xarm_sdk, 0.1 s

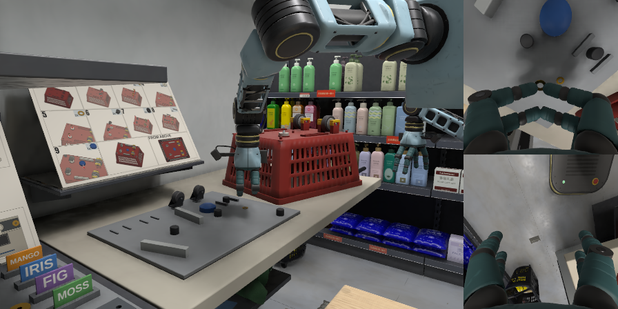R 334 -301 47, 0 0 -100, 0 100 0, 112, tips 19 -66 131, 19 66 131, -19 66 131, -19 -66 131. L 333 415 48, 1 0 -100, 84 -54 0, 6, tips 19 10 109, 19 -12 110, -19 -6 106, -19 6 106. Base. Camera -363 887 303, 84 -51 -17, -52 -85 0
right.set_servo_cartesian([333.5, -300.9, 46.7, -180.0, -0.1, 180.0])
right.set_gripper_position(850)
right.move_thumb(18.6, -65.8, 131.2)
right.move_index(18.6, 65.7, 131.2)
right.move_middle(-18.6, 65.7, 131.2)
right.move_ring(-18.6, -65.7, 131.2)
left.set_servo_cartesian([333.5, 415.4, 48.3, 179.7, -0.1, 57.6])
left.set_gripper_position(42)
left.move_thumb(18.6, 10.1, 108.8)
left.move_index(18.6, -11.6, 109.5)
left.move_middle(-18.6, -6.5, 105.7)
left.move_ring(-18.6, 6.1, 105.8)
base.move(0.0, 0.0, 0.0)

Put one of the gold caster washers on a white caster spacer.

right.set_servo_cartesian([333.6, -301.0, 46.6, -180.1, -0.1, 180.0])
left.set_servo_cartesian([349.8, 387.8, 108.5, 179.9, 0.0, 57.5])
left.set_gripper_position(0)
left.move_thumb(18.6, 6.2, 106.8)
left.move_index(18.6, -4.6, 104.5)
left.move_middle(-18.6, -5.4, 105.5)
left.move_ring(-18.6, 5.0, 105.6)
base.move(0.2, 0.1, 0.0)
